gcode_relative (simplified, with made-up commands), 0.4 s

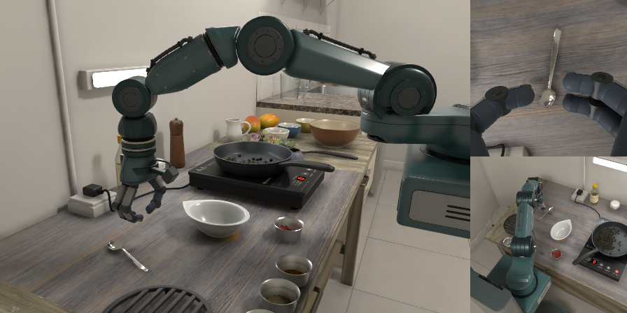R 586 255 109, 1 -1 -100, 12 99 0, 20, tips 0 -18 108, 10 17 109, -10 17 109. Camera 158 744 426, 42 -86 -30, -90 -44 1

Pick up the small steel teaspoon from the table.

G91 G1 X5.1 Y3.1 Z-46.4 A0.1 B-2.3 C-8.0 S20.3
